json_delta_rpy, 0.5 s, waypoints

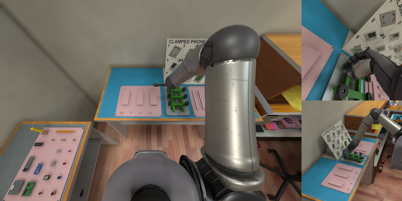R 543 -120 55, 0 0 -100, 95 -30 0, 17, tips 13 24 104, 20 53 105, 5 54 105, -9 35 48. Base. Head 0 59. Camera 119 1 603, 51 0 -86, 0 -100 0

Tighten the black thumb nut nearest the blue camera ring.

{"arm": {"position": {"x": -0.8, "y": -1.1, "z": 0.2}, "rotation": {"roll": -0.2, "pitch": -0.1, "yaw": -13.6}, "grip": 0.03, "thumb": {"thumb_x": 0.9, "thumb_y": 17.4, "thumb_z": -5.6}, "index": {"index_x": -1.9, "index_y": -7.8, "index_z": -2.9}, "middle": {"middle_x": 0.2, "middle_y": -9.7, "middle_z": -3.7}, "ring": {"ring_x": 0.0, "ring_y": 0.5, "ring_z": -0.5}}}
